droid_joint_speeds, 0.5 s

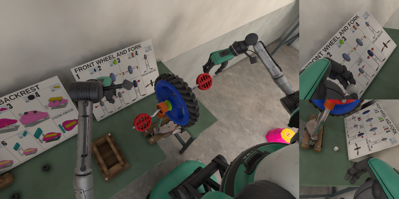R joints 19 47 4 100 79 -90 -50, 464 -332 182, 1 0 -100, 49 87 1, 36, tips 15 21 124, 24 73 125, 6 72 125, -10 40 66, -21 39 60. L joints 51 44 -29 102 64 -82 11, 546 192 271, -7 -12 -99, -90 44 1, 13, tips 16 -32 124, 24 -61 125, 6 -59 125, -10 -43 56, -22 -42 51. Torso joints 269. Base. Camera 196 294 804, 42 -35 -84, -57 -82 5

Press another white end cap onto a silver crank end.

[-0.03, 0.05, 0.08, 0.11, 0.06, 0.03, 0.03, 0.62, 0.000, 0.000, 0.000, 0.000, 0.000, 0.000, 0.000, 0.000, 0.000, 0.000, 0.000, 0.000, 0.000, 0.000, 0.000, 0.03, 0.02, 0.07, 0.12, -0.01, -0.06, 0.04, 1.00, -0.004, 0.002, -0.001, -0.001, 0.003, 0.000, 0.000, 0.000, 0.000, 0.000, 0.000, 0.000, 0.000, 0.000, 0.000, -0.088, 0.000, 0.000, 0.000]
